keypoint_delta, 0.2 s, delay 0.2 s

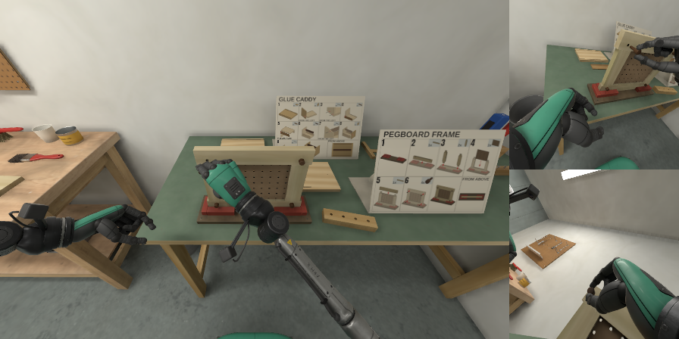R -133 306 339, -64 27 71, -35 -94 5, 4, tips 15 33 124, 16 59 125, 7 45 62, -10 43 56, -22 42 51. L -276 418 234, 75 66 -11, -6 -9 -99, 13, tips 15 -27 124, 15 -67 126, 7 -43 74, -10 -40 66, -22 -39 60. Base. Head 0 39. Camera 558, 0 66 75, 100 0 0

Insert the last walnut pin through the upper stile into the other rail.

R502501509501499502504508502t501508498i501492498m500500500r500500500l500500500 L500500500t500500500i500500500m500500500r500500500l500500500 B500500500 E500500
